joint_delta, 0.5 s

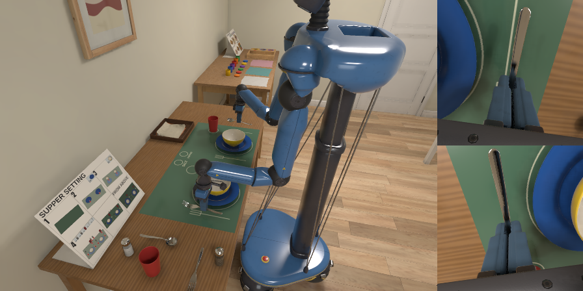R joints 42 9 100 3 -109 -41, 385 -480 854, 3 4 -100, 1 100 4, 6. L joints 12 -4 107 -5 -101 -15, 402 303 811, 1 8 -100, 4 100 8, 7. Torso joints 701. Base. Camera 126 1085 1719, 21 -80 -56, -97 -25 -1

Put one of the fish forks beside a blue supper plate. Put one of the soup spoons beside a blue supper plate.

R504510386497584478494 L509448522506527518493 B500500500
